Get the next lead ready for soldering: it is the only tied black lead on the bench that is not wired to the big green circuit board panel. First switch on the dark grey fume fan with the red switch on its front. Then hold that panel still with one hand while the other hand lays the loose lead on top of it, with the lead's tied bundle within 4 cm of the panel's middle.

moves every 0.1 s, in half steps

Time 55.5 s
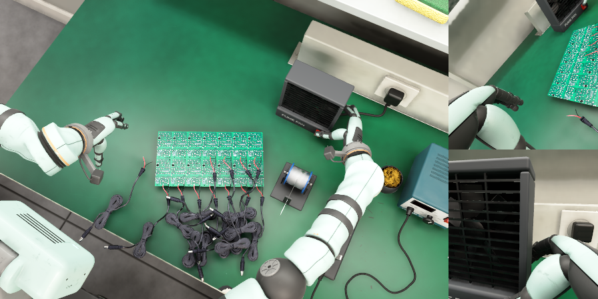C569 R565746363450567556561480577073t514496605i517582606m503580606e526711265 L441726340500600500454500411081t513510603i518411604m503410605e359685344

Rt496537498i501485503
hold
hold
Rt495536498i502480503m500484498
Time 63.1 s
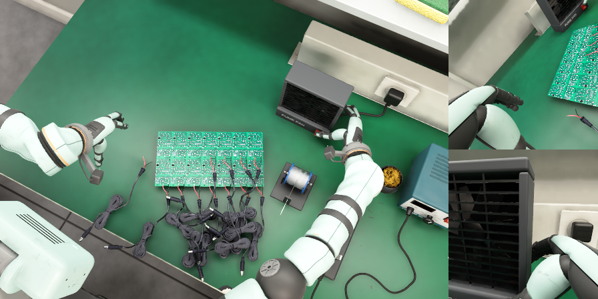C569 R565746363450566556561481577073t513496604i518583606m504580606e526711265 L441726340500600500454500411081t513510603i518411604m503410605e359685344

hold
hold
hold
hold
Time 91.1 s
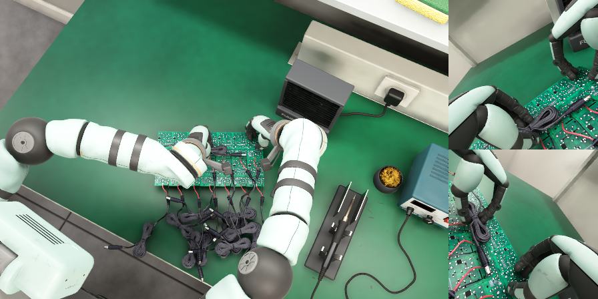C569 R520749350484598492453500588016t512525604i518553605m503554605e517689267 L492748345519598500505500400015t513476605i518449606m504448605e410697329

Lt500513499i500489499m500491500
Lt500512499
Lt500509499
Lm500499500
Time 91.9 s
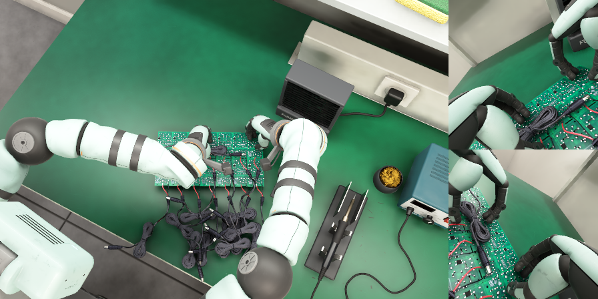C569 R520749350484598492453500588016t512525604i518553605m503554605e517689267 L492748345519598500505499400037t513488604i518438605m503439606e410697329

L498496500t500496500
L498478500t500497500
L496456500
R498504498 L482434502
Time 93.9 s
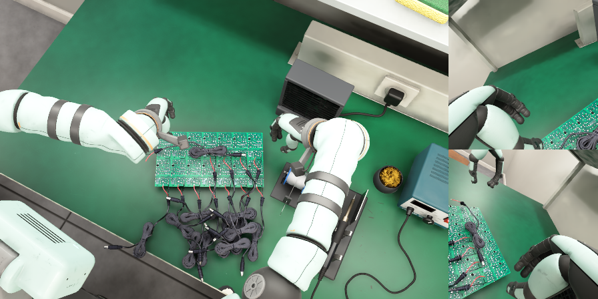C569 R531722339484598492453500588016t512525604i518553605m504554605e518681258 L472721349519598500505500400033t512483604i518438605m503439606e390680334

hold
hold
hold
hold
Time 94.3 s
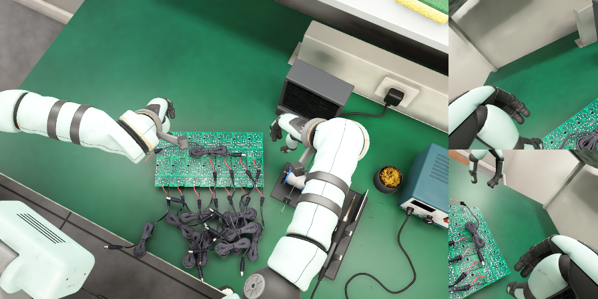C569 R531722339484598492453500588016t512525604i518553605m504554605e518681258 L472721349519598500505500400033t512483604i518438605m503439606e390680334

hold
hold
hold
hold
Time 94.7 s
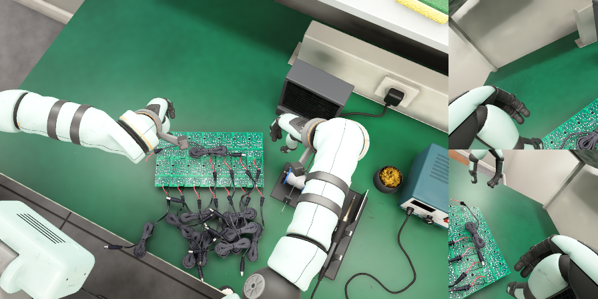C569 R531722339484598492453500588016t512525604i518553605m504554605e518681258 L472721349519598500505500400033t512483604i518438605m503439606e390680334

hold
hold
hold
hold
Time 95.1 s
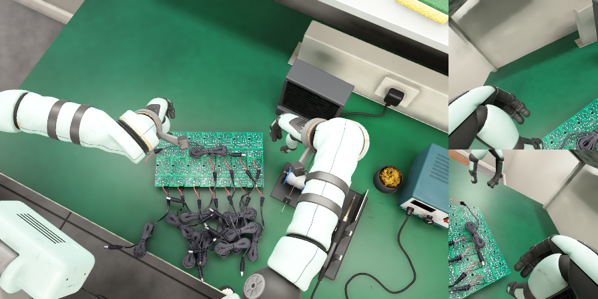C569 R531723339484598492453500588016t512525604i518553605m504554605e518681258 L472721349519598500505499400033t512483604i518438605m503439606e390680334

hold
hold
hold
hold
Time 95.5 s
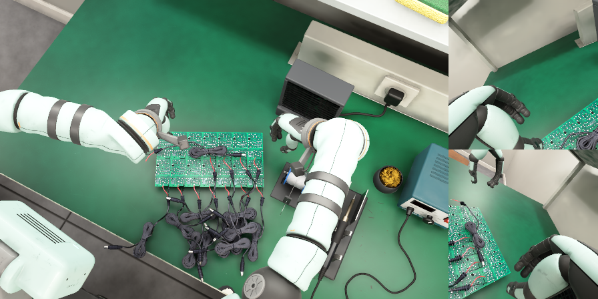C569 R531723339484598492453500588016t512525604i518553605m504554605e518681258 L472721349519598500505499400033t512483604i518438605m503439606e390680334

done
